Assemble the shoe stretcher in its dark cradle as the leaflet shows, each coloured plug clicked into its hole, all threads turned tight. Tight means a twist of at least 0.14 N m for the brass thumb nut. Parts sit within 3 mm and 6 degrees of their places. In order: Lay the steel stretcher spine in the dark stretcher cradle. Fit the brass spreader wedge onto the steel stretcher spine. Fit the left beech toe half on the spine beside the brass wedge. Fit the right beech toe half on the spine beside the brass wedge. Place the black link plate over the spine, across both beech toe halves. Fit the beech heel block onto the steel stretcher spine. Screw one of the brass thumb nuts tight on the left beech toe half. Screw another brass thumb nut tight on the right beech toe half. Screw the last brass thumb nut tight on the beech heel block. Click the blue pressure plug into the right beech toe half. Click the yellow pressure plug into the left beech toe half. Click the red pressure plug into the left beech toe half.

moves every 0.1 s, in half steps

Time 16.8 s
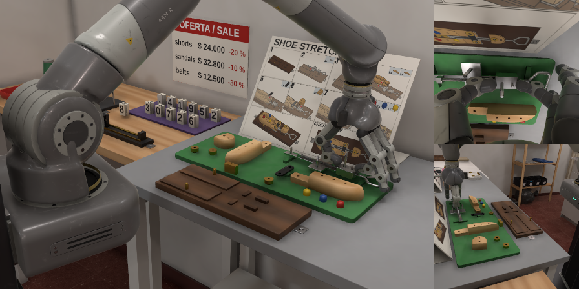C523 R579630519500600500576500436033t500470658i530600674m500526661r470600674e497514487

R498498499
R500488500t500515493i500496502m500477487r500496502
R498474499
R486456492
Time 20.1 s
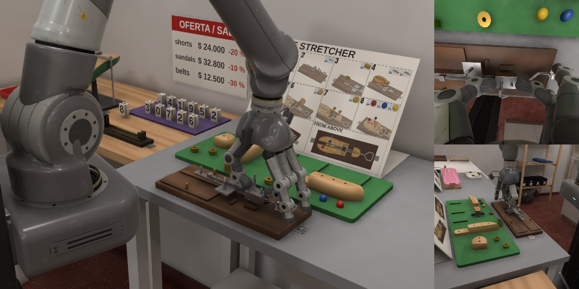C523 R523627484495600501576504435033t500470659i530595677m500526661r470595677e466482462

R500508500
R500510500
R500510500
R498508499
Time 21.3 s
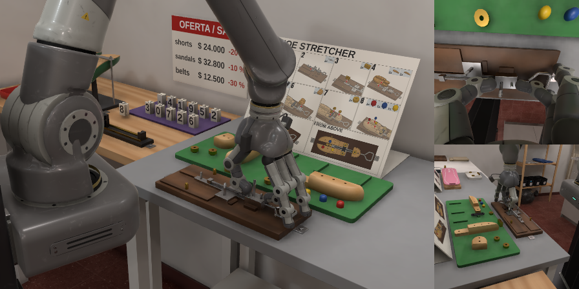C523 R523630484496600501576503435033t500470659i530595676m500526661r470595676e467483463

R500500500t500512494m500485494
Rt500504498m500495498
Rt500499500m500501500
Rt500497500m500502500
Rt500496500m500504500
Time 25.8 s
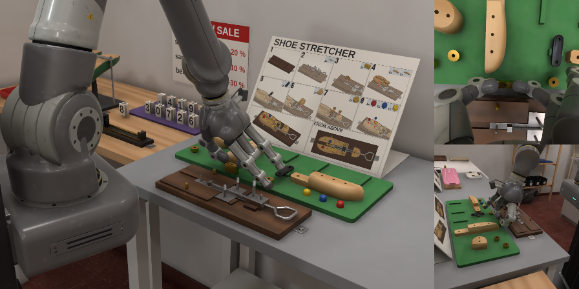C523 R513630525523594525577498436025t500473657i530613666m500521660r470616665e459483468

R498456496500482500500t500504499i500497502m500495499
R496450491500468500500t500505498i500494504m500494498r500500499
R495464490500460500500i500492505m500493497r500499500
R491484492500458500500t500506497i500492505m500491496e510494469
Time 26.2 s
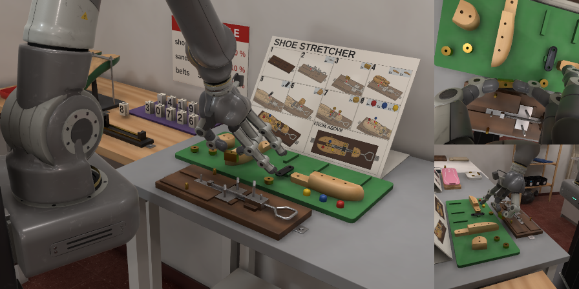C523 R511621523518594529589498453024t500474658i530608670m500521660r470609669e458479457

R493492493499456502500i500493504r500501499
R491492492499454502500t500507497i500494503m500490495r500503498
R491494488502448501500i500495503m500489495r500503498
R490496486502442501500i500495502r500503498
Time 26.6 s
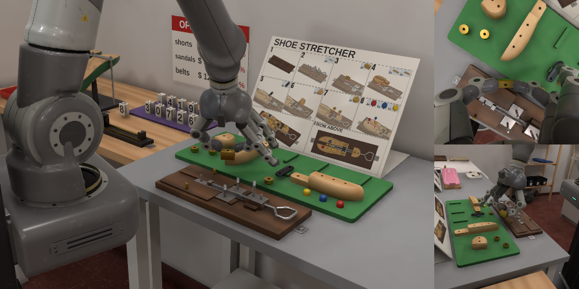C523 R509620522506594534599498488024t500474658i530600674m500521660r470606672e461479453

R489496488499436502500i500495502
R489496488499426502500
R486498484499420502500
R486500484500416500500
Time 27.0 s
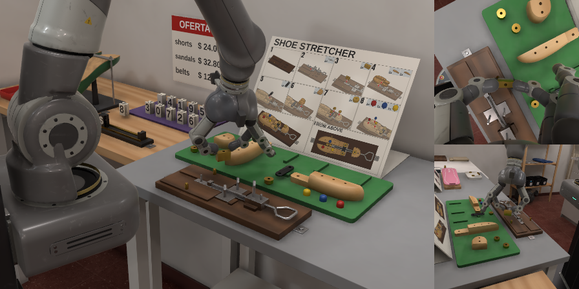C523 R506619519488594531591498541024t500474658i530595676m500521660r470606672e467480451

R483500485500414500500
R483500485499412502500
R483502485497412501500
R485504486497414501500
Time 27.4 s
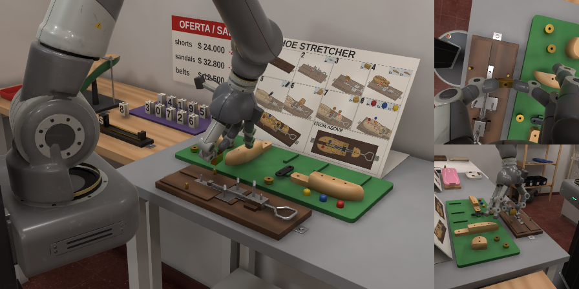C523 R502619515471594517546498589024t500474658i530595676m500521660r470606672e475483453

R482504487498414499500
R481504488500414500500
R480506487498414499500
R480508487498414499500
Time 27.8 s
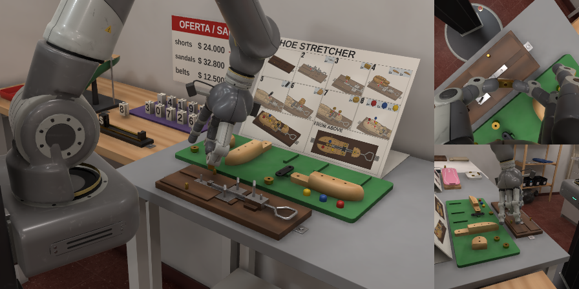C523 R498620511467594496481498598024t500474658i530595676m500521660r470606672e479486457

R480510487498416499500
R481512488498424499500
R485510491498438499500
R487508494500458500500
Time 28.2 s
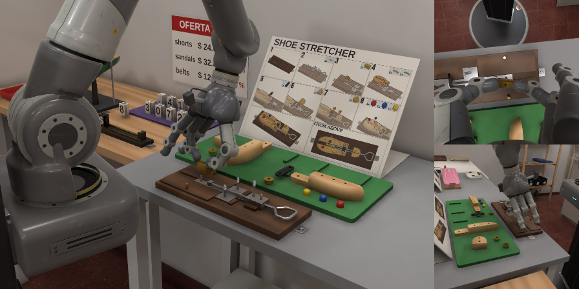C523 R494622508476595478431499572024t500474658i530595676m500521660r470606672e480487461

R493504496500476500500
R498500499498490499500
R500500500
hold
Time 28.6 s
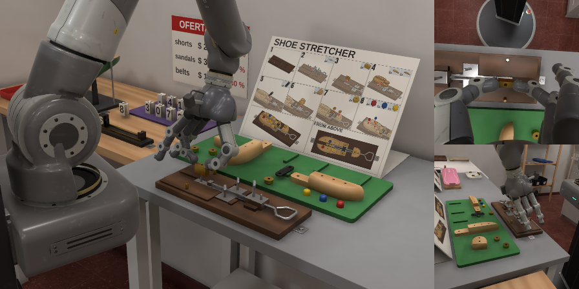C523 R493623508478594475423499564024t500474658i530595676m500521660r470606672e480487462

hold
hold
R500500500503500499500
R498500499507502497500
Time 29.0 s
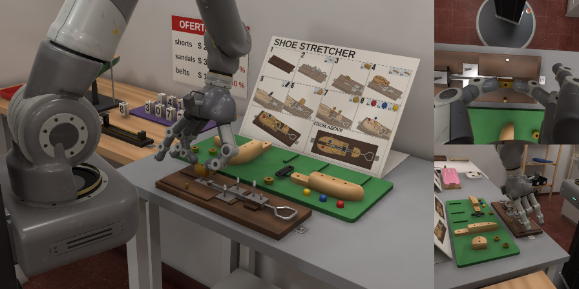C523 R493623508479595477423499564024t500474658i530595676m500521660r470606672e479487461

R497500498508502495500
R497500498507502497500
R499498502507502497500
R500500500505502496500
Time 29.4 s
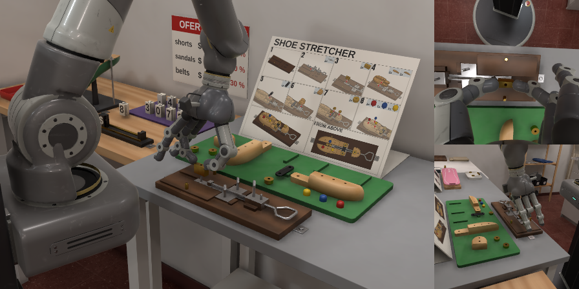C523 R493623508481597482424498565024t500474658i530595676m500521660r470606672e477485459

R498504499
R500508500
R500510500
R500510500
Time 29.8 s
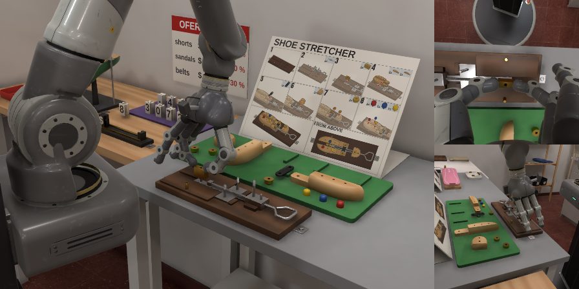C523 R493625508482597482425498566024t500474658i530595676m500521660r470606672e477485459

R500510500
R500510500
R500508500
R500508500
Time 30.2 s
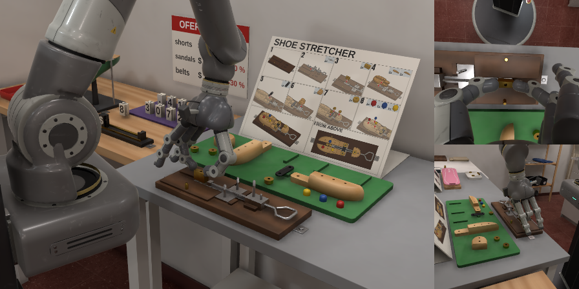C523 R493627508482597482425498566024t500474658i530595676m500521660r470606672e478486460

R500508500
R500508500
hold
R500500500
hold
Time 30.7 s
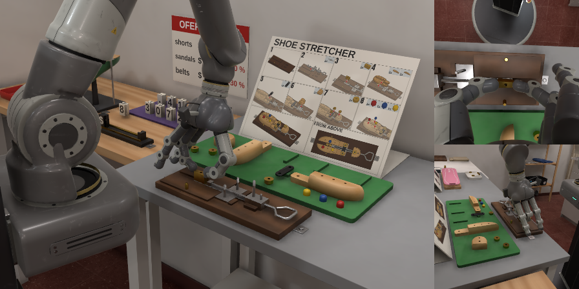C523 R493628508482597482425498566024t500474658i530595676m500521660r470606672e479487461

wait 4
Rm500490496
Rt500503498m500495498r500501499
Rt500499500m500500501r500501500
Rt500498500m500502500
Rt500497500m500503500r500502499
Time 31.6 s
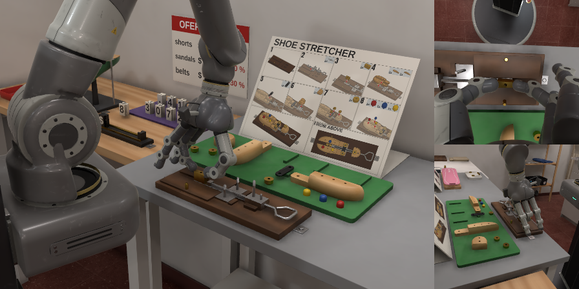C523 R493628508482597482425498566025t500473658i530595676m500521661r470605672e479487461

Rt500497500m500504500
Rt500499500i500511494m500504500r500507495
Ri500517491r500511492
Rt500501500i500517490r500510493
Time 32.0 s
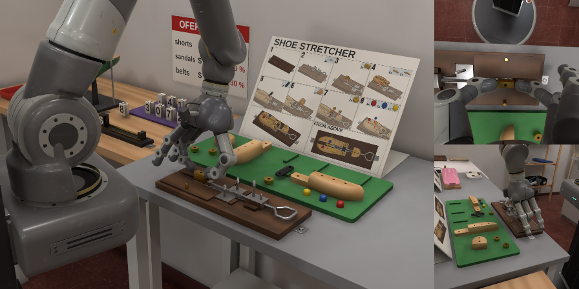C523 R493628508482597482425498566031t500471658i530607670m500526661r470613667e479487461

R500492500i500516490r500511491
R500482500i500513490r500509492
R503462502500496500500t500491501i500511492m500509500r500505495
R506440506501490498500t500488507i500507494m500517512r500508493
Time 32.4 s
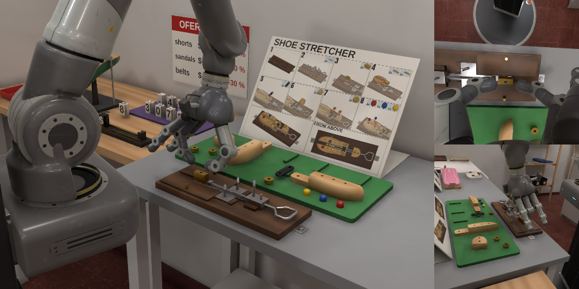C523 R493622508482597482423498564037t500469658i530622659m500530661r470618663e476485459

R519440523502470497500t500482517m500518517r500508493
R533456546504440493500t500485517
R545478561505422492500t500490511m500506507r500503498
R548492563505416492500
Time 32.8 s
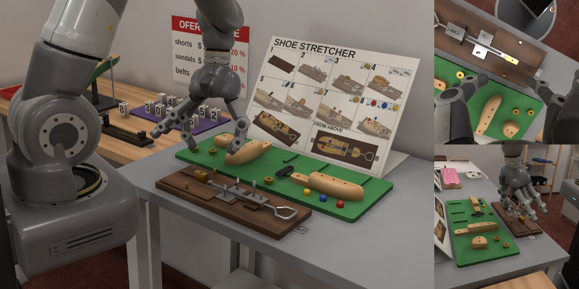C523 R501614519496598481402500522072t500452676i530625657m500546677r470625657e474484459

R548498563509416494500t500496502
R549500561511416493500t500500499
R547500560513416494500
R547502560514416497500t500502499
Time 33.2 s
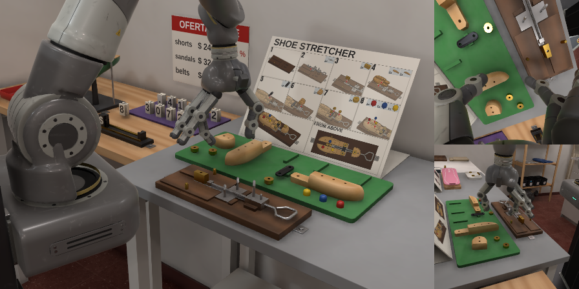C523 R511613533509599491409505459073t500451676i530625657m500547678r470624657e479487462

R548508556513422498500
R543516548510432499500
R532518536507450500500
R519514523506468501500
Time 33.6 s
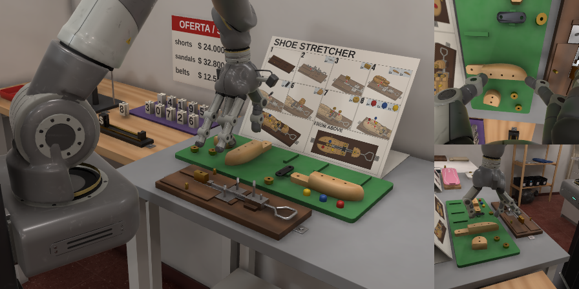C523 R520617542510599501437508423073t500451676i530625657m500547678r470624657e488492463

R510508511504482500500
R502504504
hold
hold
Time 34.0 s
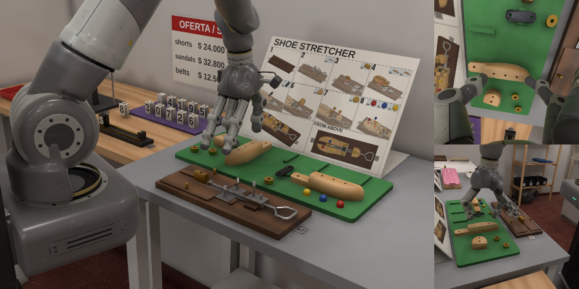C523 R520618543510599503441509420073t500451676i530625657m500547678r470624657e490494463

hold
Rt500497501i500498502m500502501r500498502
Rt500486504i500490509m500512503r500490509
Rt500473504i500478516m500529503r500478516
Rt500463500i500471518m500533501r500474517
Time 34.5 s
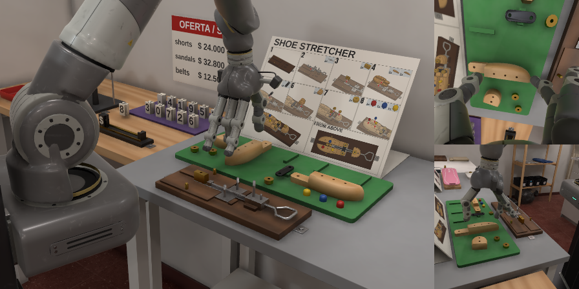C523 R520617543510599503441509420108t500434680i530610669m500566682r470611668e490493463

Rt500469497i500478512m500531497r500479512
Rr500484507
Ri500494502m500510498
Rt500494498
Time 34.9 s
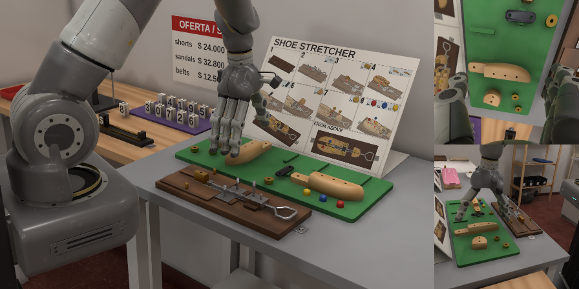C523 R520617543510599503441509420152t500410677i530593677m500590678r470592677e490493462

Rt500498499i500496501m500499500r500497501
R501502498t500507500i500489501m500490500r500490501
R501504498t500512500i500488500m500488500r500487501
R503504499t500511500i500489500m500490500r500488500
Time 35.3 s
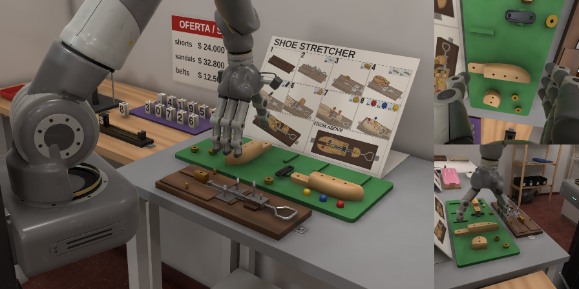C523 R520618543510599503441509420140t500417677i530580679m500580679r470580679e490494463

R502504501t500509499i500490499m500490499r500490499
R500506500t500507499i500496499m500492499r500497499
R501506498t500506499i500496499m500497499r500496499
R503504499t500499500i500499500r500499500
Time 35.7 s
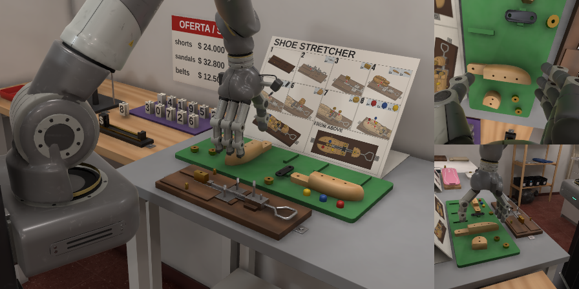C523 R521619543510599503441509420124t500425676i530573678m500572678r470573678e491494463

R503504499t500500501i500496501m500498501r500495501
R500506500t500501500i500498500m500498500r500498500
R500506500t500503500i500498500r500498500
R502504501t500509501i500495500m500495500r500496500
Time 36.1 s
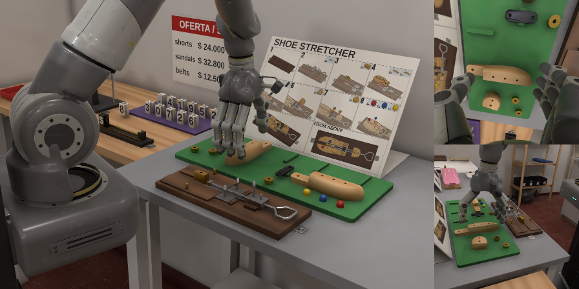C523 R521620543510599503441509420122t500426676i530570678m500570678r470570678e491495463

R503504499t500502500i500499500m500499500r500499500
R501506498t500506501i500497501m500497501r500497501
R501506498t500499499i500502500m500502500r500502500
R502508501
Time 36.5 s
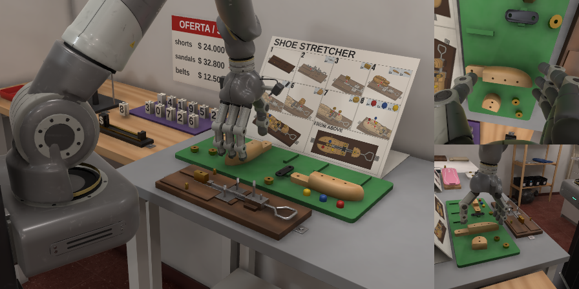C523 R522622543510599503441509420116t500429677i530569679m500569678r470569679e492495464

R502512501
R500518500
R498526499
R500526500
